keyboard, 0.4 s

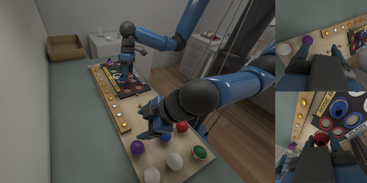R -26 387 556, 4 96 -27, 31 25 92, 53. L 40 363 243, -43 86 26, 3 -27 96, 75. Base. Camera 511, 4 66 75, 100 -7 0

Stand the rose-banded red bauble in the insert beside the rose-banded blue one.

R> a2 f31 w1 i13 j7 x6 L> a8 f35 s31 k12 q3 l10
